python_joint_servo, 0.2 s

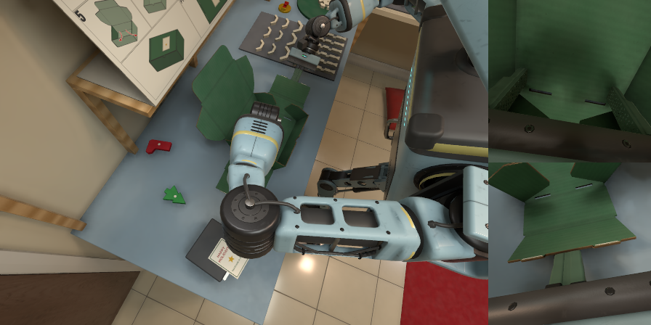R joints 87 72 -88 114 -65 43 -67, 408 -233 40, 5 70 -71, 100 -6 1, 0. L joints 111 25 -109 105 -99 72 -11, 435 82 15, 0 0 -100, -100 6 0, 108. Torso joints 423. Base. Camera 369 444 726, 12 -40 -91, -93 -38 5
right.servo_j([1.516, 1.260, -1.537, 1.984, -1.143, 0.752, -1.169])
right.gripper.move(0.000)
left.servo_j([1.937, 0.432, -1.898, 1.840, -1.731, 1.248, -0.191])
left.gripper.move(0.108)
torso.move(0.423)
base.move(0.000, 0.000, 0.000)

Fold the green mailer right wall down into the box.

right.servo_j([1.606, 1.193, -1.586, 2.039, -1.232, 0.726, -0.991])
left.servo_j([1.912, 0.425, -1.913, 1.818, -1.748, 1.226, -0.197])
torso.move(0.421)
